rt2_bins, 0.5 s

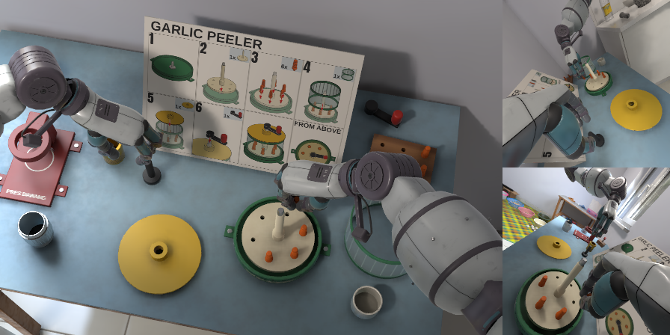R 568 -264 99, 4 11 -99, 25 96 12, 0, tips 22 47 152, 30 64 154, 5 67 155. L 593 66 154, 0 -1 -100, -7 100 -1, 32, tips 22 -32 153, 30 -84 154, 6 -85 154. Camera 33 -260 1387, 42 7 -91, 16 -99 0

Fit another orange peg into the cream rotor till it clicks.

0 126 131 110 130 129 134 255 128 126 129 129 130 129 128 130 128 128 128 128 128 128 128 186 128 128 128 128 128 128 128 128 128
